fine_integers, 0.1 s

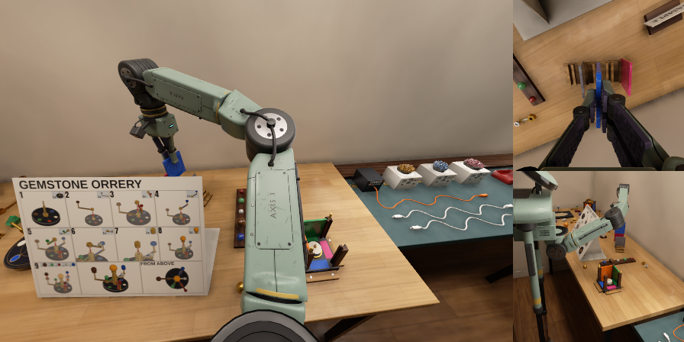R 688 339 191, 0 0 -100, 26 97 0, 5. Base. Camera 242 9 513, 78 8 -62, 10 -99 0
68796,33947,19085,4047,31121,68,522,0,0,0

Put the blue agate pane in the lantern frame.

66564,29095,20340,5772,30893,17,0,-5,-1,0
